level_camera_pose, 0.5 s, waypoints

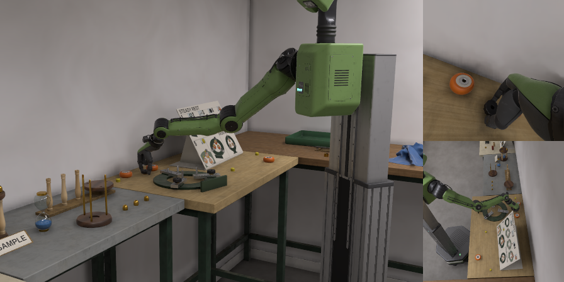R -281 521 2090, 0 100 0, -66 0 75, 19, tips 15 23 124, 15 71 126, 6 43 74, -10 40 66. Base. Camera 537, 0 18 98, 100 -1 0
R430630773500600500434500575019t500500500i500500500m500500500r500500500 B500500500

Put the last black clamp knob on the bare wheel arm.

R430630773500600500434500575002t501514497i501486497m500500497r500500497
